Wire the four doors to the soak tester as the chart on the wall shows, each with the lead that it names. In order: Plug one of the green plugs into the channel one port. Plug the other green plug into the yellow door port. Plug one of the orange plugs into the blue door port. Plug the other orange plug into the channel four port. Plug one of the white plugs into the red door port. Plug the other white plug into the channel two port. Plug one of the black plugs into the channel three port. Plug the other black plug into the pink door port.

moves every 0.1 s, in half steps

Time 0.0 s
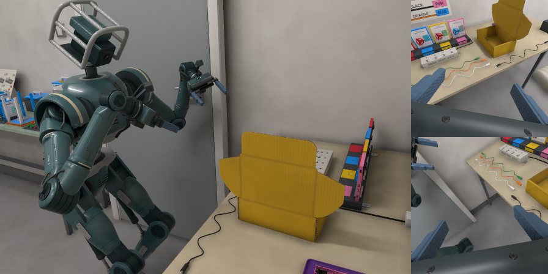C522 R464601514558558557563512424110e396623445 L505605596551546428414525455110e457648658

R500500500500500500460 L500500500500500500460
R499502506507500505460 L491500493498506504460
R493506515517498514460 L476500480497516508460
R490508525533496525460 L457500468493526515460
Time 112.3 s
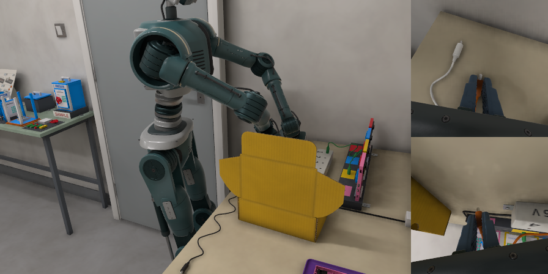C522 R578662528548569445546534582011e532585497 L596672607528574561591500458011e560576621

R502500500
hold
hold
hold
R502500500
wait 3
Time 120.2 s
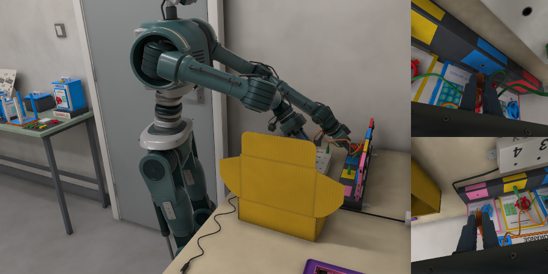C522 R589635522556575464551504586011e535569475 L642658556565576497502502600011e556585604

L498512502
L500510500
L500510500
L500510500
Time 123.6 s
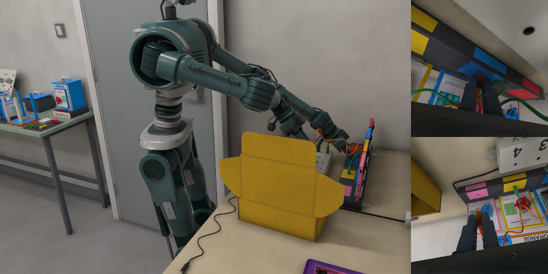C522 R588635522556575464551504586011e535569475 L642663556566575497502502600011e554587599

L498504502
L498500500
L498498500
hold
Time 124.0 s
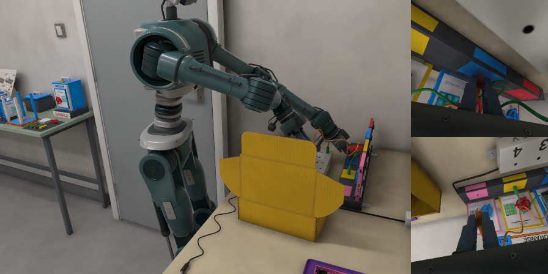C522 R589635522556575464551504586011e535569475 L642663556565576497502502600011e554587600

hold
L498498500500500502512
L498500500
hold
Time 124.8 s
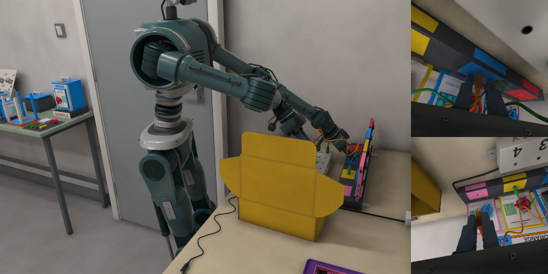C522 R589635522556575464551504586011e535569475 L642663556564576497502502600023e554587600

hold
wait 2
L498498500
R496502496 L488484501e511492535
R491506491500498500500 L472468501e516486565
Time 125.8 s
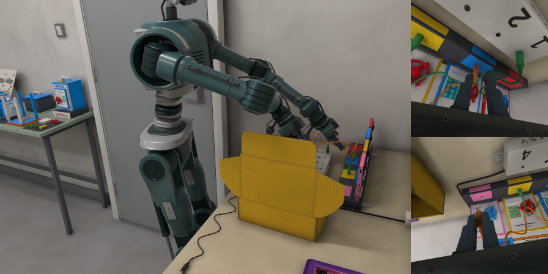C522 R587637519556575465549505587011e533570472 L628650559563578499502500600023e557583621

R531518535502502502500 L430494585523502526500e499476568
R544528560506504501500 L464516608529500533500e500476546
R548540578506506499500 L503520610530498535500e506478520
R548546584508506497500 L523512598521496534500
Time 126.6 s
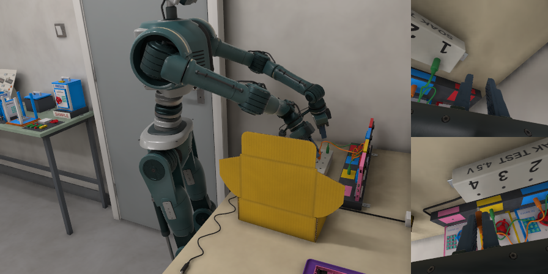C522 R602652541554577466554499584011e535580502 L623651589530593520506477597023e558576632

R510520501500500498500 L496494502500496504500
R504508500
R500502500
hold
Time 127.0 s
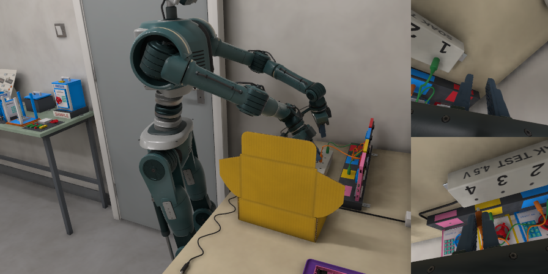C522 R604655541555577466554499584011e534581504 L622650590528594521504477597023e559575632

hold
R500504500
R500508500
R500512500498500500500
R502512498
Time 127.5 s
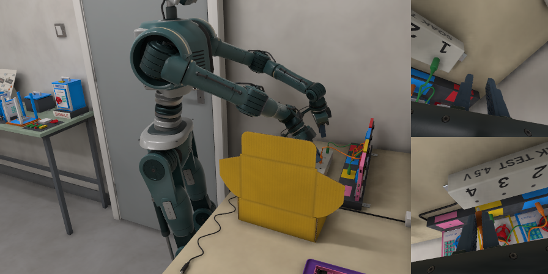C522 R604656541554577466554499584011e534582505 L622650590528594521504477597023e559575632

R500512500
R500512500
R500512500
R500510500
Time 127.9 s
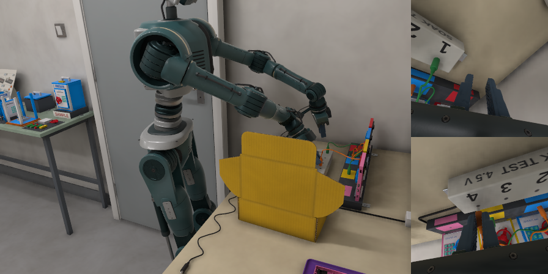C522 R604659541554576466554500584011e533584506 L622650590528594521504477597023e559575632

R500508500
R500508500
R500512500
R498514500
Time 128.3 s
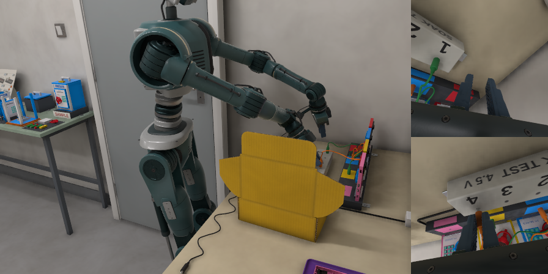C522 R604660541555576466554500584011e532584507 L622650590528594521504477597023e559575632

R498516498
R498520498e499502508
R496522498500500502500
R496526498
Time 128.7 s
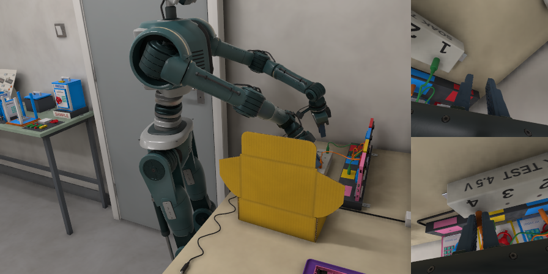C522 R604661541556575465553500585011e532584509 L622650590528594521504477597023e559575632

R496522498
R496522498
hold
hold
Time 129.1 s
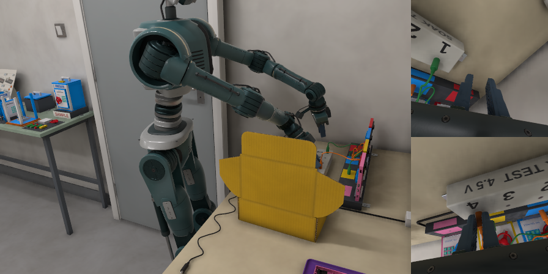C522 R604662541556574464554500584011e532585510 L622650590528594521504477597023e559575632

R496514498
R498508498
R498504498
R498500500
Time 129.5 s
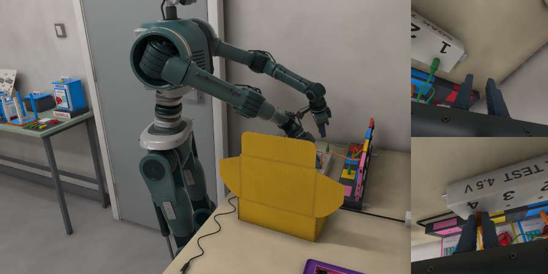C522 R604662541556575465553500585011e532585509 L622650590528594521504477597023e559575632

hold
R498498500
hold
hold
R498500500500500500513
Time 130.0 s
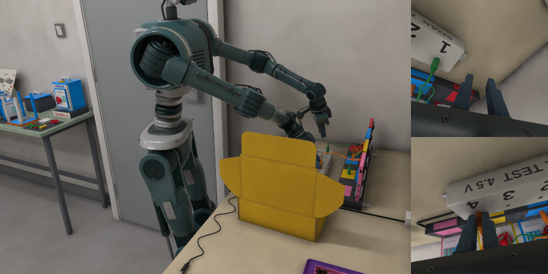C522 R604662541555576466553500585011e532584508 L622650590528594521504477597023e559575632

hold
hold
hold
hold
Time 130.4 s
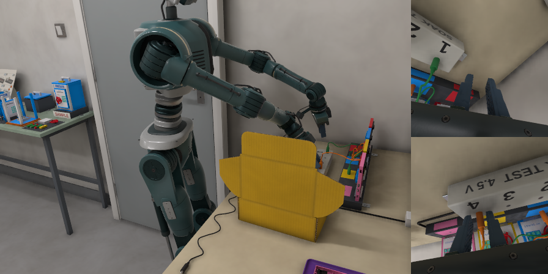C522 R604662541555576465553500585024e532585508 L622650590528594521504477597023e559575632

hold
L500500500500502500515
R492492505 L502496502506508501500
R483478510 L507490507513514505500
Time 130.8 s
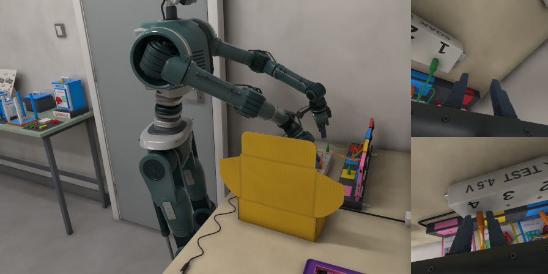C522 R603661542555576466553500585024e532584508 L623650590528593523508474596038e559575632

R473464517500500502500 L513480509521524508500
R467454517498498502500 L515476513527532509500
R460450518497496506500 L517474512531536511500
R457452514493492509514e516472478 L517474512531540513500
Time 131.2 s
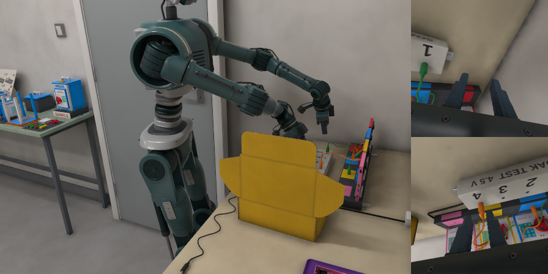C522 R595651545554577466552502586024e534581502 L626645593529589534531457585038e561572627

R458460506489488515500 L519474510532542515500
R459468496486482521500 L519476508530542517500
R461478488483478528500 L516478502528540517500e511480469
R462486482479474532500 L514480501528542517500
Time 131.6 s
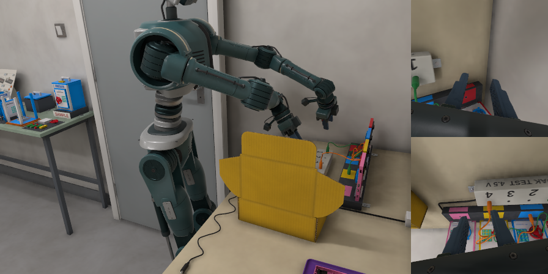C522 R587645544546581464537519591038e537576498 L630640594531584544559447561038e563569621

R463490475477470534500 L514484499528542519500
R461492474479468536500 L514488497526542522500
R463494471482468538500 L514490495524540522500
R463496471482468540500 L511492493524540520500
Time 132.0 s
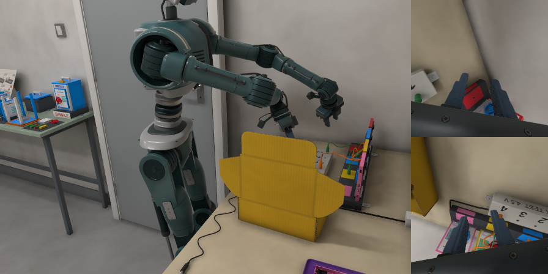C522 R579643539533586461508538592038e538572493 L632637593533580551580448529038e564567616

R465496471484468540500 L509494491522540520500
R465498471486466542500 L509496491522538520500
R467498469488466541500e504482484 L511496491522536520500
R469500469490468541500 L511498489520536520500
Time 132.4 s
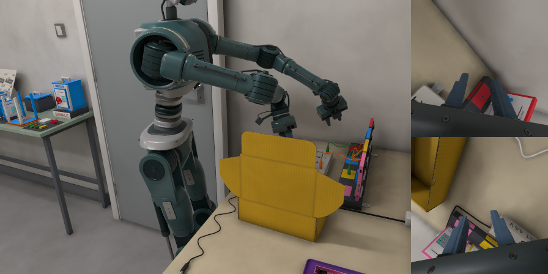C522 R572643532517589458474545586038e539569489 L634636591536576554591458498038e564566611

R469500469490468541500 L509498489520536520500
R467500469492468543500 L509498491520536520500
R469500469494466543500 L509500489520536520500
R469500469496466543500 L509500489520534520500
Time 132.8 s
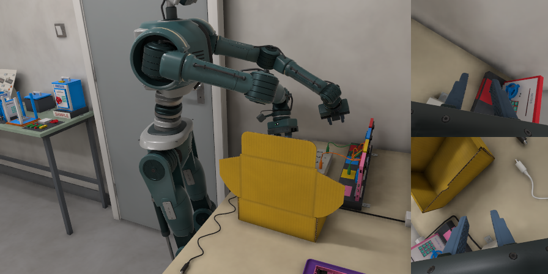C522 R565643526500590456442536573038e538567486 L636636589540573556591474469038e564566607

R471500469498468542500 L509502489520532518500
R471500471498470540500 L509500487518532518500
R475500474499474534500 L507500489516528517500e498494484
R478500478499478528500 L505500491513522513500
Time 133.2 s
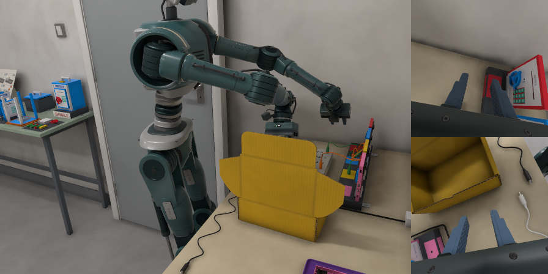C522 R560643520485587453421518559038e538567483 L638636587543571556585491448038e564567603

R484500483498484520500 L503500494509516509500
R489500489499490514500 L502502496507512505500
R495500494501494508500
L500500500500502502500
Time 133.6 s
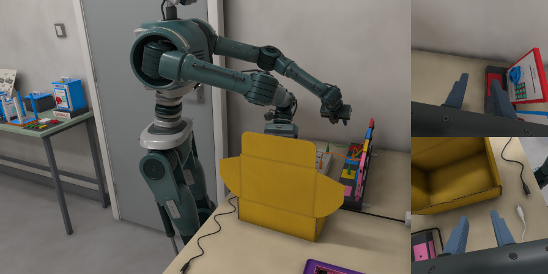C522 R558643518481586452416511553038e538567482 L638636586544570556581496442038e564566602

hold
L500500500500500500500
B499500501
B494498510
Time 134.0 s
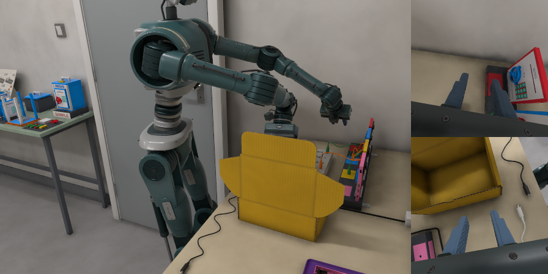C522 R558643518481586452416511553038e537567482 L638637586544570556581496442038e564566602

L500500500 B485494527
B476490546
B469487558
B466486563
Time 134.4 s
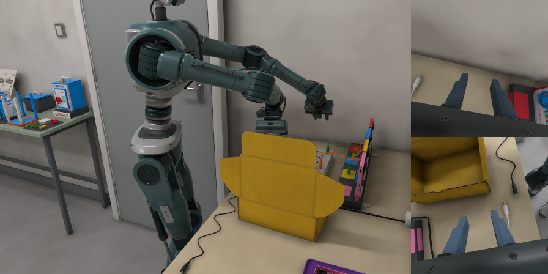C522 R551643529487586450409511541038e537567489 L622637607536570561588496453038e549566611

B467486560
B473489550
B482493533
hold
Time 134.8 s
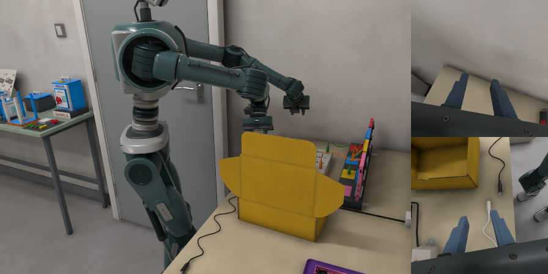C522 R544643538494586449405511529038e534567498 L603636625528570565593495465038e528566620

hold
hold
hold
hold
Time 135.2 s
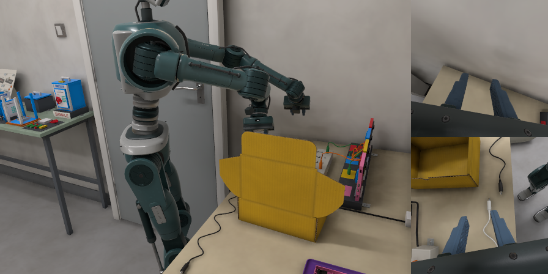C522 R544643538494586449405511529038e534567498 L605636624528570565593496464038e528566620

hold
hold
R497510492494498505500 L489514493502502502500
R494522484489498507500 L477530486502504504500
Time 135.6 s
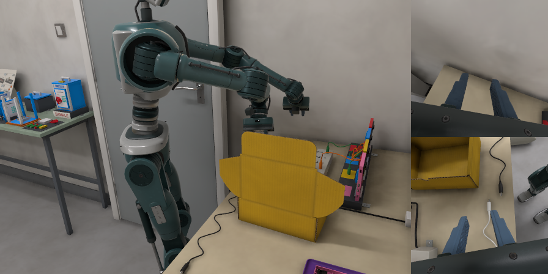C522 R544644537493584447405510528038e534567498 L603638623528570566593497463038e528567620

R490536479489496509500 L464550481505508506500
R490542475491494511500 L458560482505510506500
R490546475499494510500 L452572486502510504500
R492542479505496508500 L457574496500508502500
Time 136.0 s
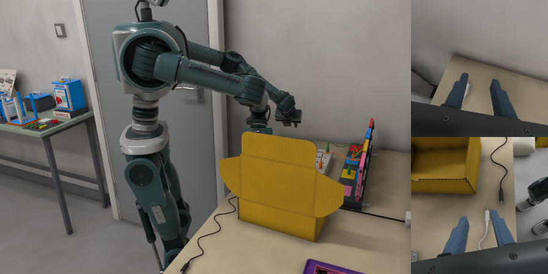C522 R542653532489581443403504525038e532573499 L594651620530569565591500457038e526572622

R494532484509496505500 L464570505498506502500
R497522490508496503500 L474560506496506500500
R498512496508498501500 L484546506
R498508496 L492532503
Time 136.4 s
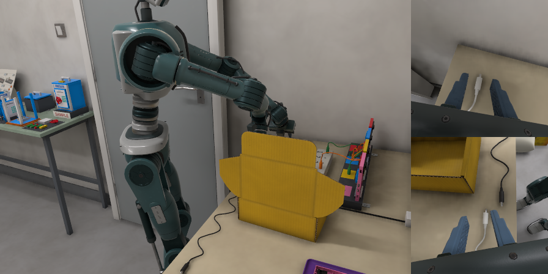C522 R541657530488584447403501523038e531575495 L589663621532571563589500455038e523579623

L498516500
L500506500
hold
hold
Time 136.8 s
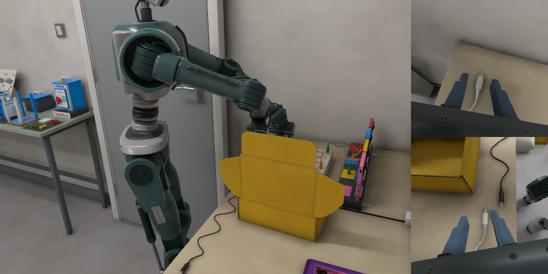C522 R541657530488584448403501523038e531575495 L589664621532571563589500455038e523580622

L504508504506504497487
L511514507512506495500
L511520507512506495500
L509518505508504495500
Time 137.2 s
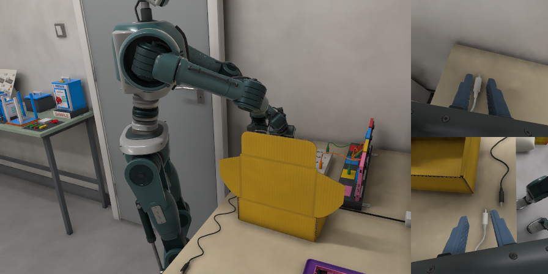C522 R541657530488584448403501523038e531575495 L591667623536566566588500452025e521583618

L502522504506502497500
L502522500
L500520498
L500512500
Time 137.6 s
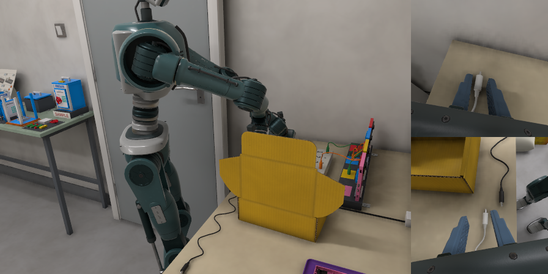C522 R541657530488584448403501523038e531575495 L591672623537564567587501451025e519588612

L500506500
hold
hold
L498500500500500500475
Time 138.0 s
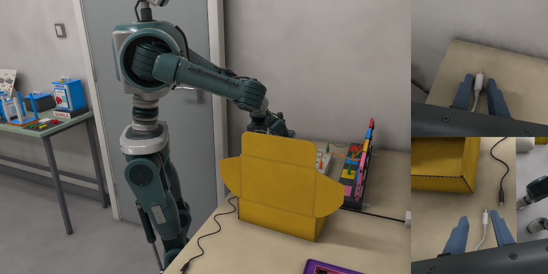C522 R541657530488584447403501523038e531575495 L591672623537564567587500451024e518589611

hold
L500500502
hold
hold
hold
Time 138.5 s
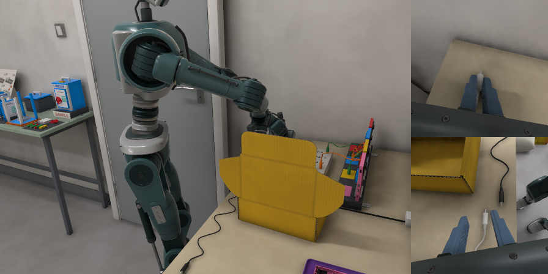C522 R541657530488584447403501523038e531575495 L591672623537564567587500451010e519589611

R500506502494500503500 L502500498496508498500
R500512502488500505500 L505498493492516501500
R500520504482500506500 L510498495487520507500e515468551
R500524504480500506500 L513498493483520514500
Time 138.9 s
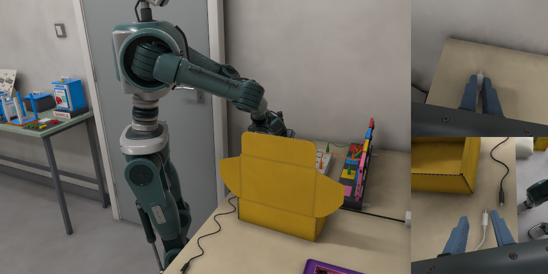C522 R541659530486580441403500523038e530577501 L592672622542568560583499444010e520585618

R501526506482498504500 L515496493486516517500
R499524506484498504500 L511496493488510519500
R498516504488500503500 L502494500492506517500
R500510502492500503500 L493492507493504513500
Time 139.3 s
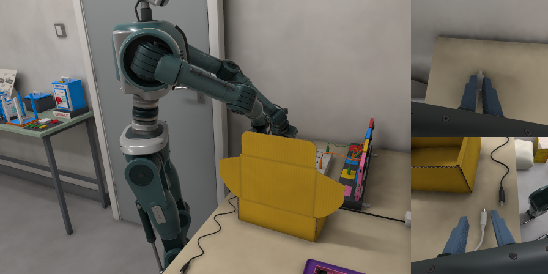C522 R541664532484572433403499523038e526582511 L594671621537578550577504436010e522581622

L493492507
R500502502 L498496502498500502500
hold
hold
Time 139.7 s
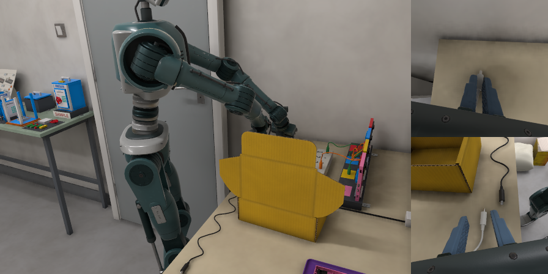C522 R541665532483571432403499523038e525583513 L593670622535580549576505436010e522580625

R497510494492500501491
R495516488486500501500
R493520489486498501500
R497520492490498501500
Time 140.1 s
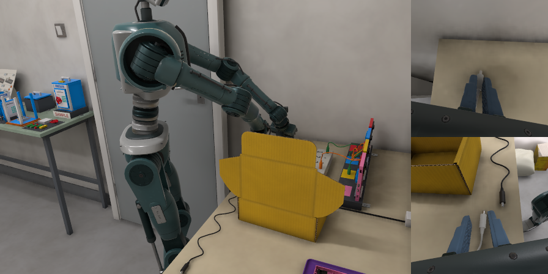C522 R540667530483566427403500522029e523586517 L593670622535580549576505436010e522580625

R498524496
R500524498
R500520498
R500514500
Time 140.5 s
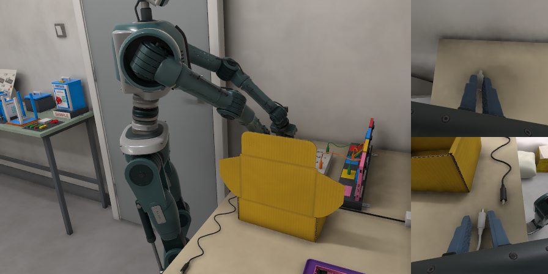C522 R540672529483564425402500522029e519590521 L593670622535580549577505436010e522580625

hold
hold
hold
R500502500500500500472
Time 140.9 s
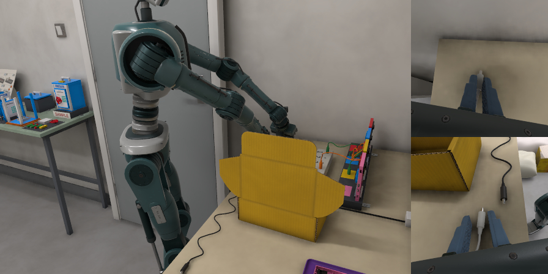C522 R540673529483564425402500522029e518590521 L593670622535580549577505436010e522580625

hold
hold
hold
hold
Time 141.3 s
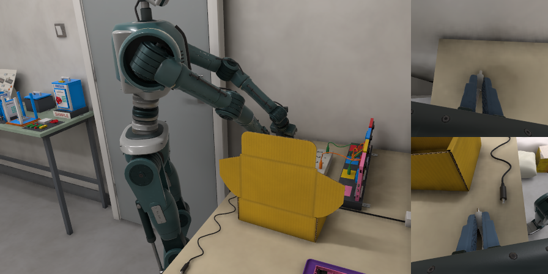C522 R540673530483564425402500522011e518590522 L593670622535580549576505436010e522580625

hold
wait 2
R504480502502502498500 L504480500500496498500
R507456505503502494500 L512458497498492496500
R518438516509504485500e548448459 L527446493493482491500
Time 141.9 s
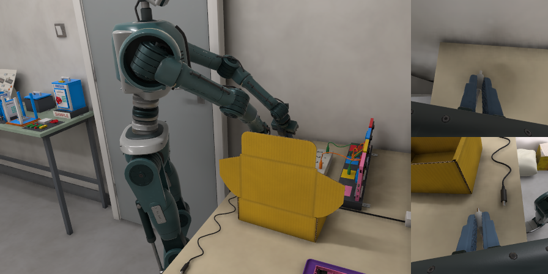C522 R541667530485566426403503523011e521587518 L595664621535580549579503439010e523578626

R525436526512508477500e543442468 L539450490489470485500
R533440533515510470500 L545456490484462479500
R536448537517512468500 L542460494482460476500
R536456537519512468500 L534464501479460474500
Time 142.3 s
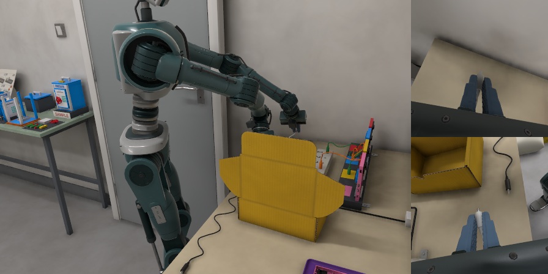C522 R548655537495576435407520531011e529576512 L603655619534581549591484463010e525575621

R536460537519512468500 L528464503477462474500
R536464537519512468500 L524466504477462474500
R536468537519512470500 L522468502477462472500
R536470537521512470500 L520472500477462474500
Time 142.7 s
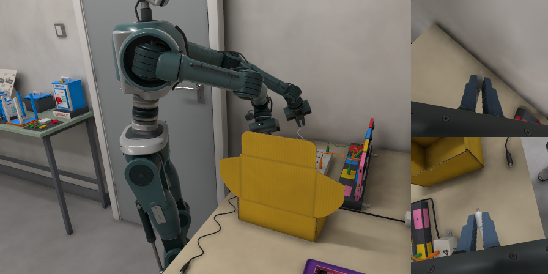C522 R555648545508584446417535543011e532570509 L608648620536582544593463493010e526572623

R538472537521512470500 L520474502475462474500
R538474539523512472500 L520478500476460476500
R536476539524512474500 L520480498476460476500e504488500
R538474539526512473500 L517482492476460476500e504488498
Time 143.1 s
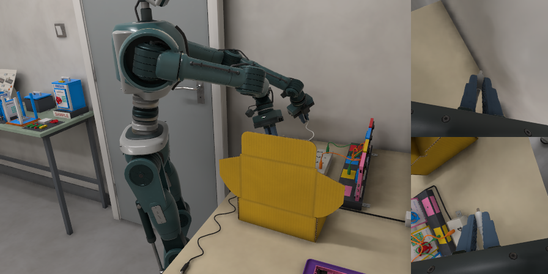C522 R563643553521589459429543556011e533567508 L613644620538583540582449527010e526570624

R536474537526512473500 L515480493476460476500
R536476537528512475500 L513482491476460478500
R536478537528512477500e505486491 L513484491474460478500
R536476539528512477500 L513484489474460478500
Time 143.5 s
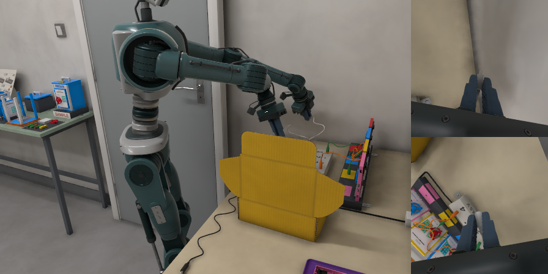C522 R571637561534590475442542570011e534564506 L615640618540584536561446558010e527569624

R536476539530512479500 L511484489474460480500
R534476539532512481500 L511486487474462480500
R536476537532512481500 L511486487474460480500
R536476539530512481500 L511486489474460480500
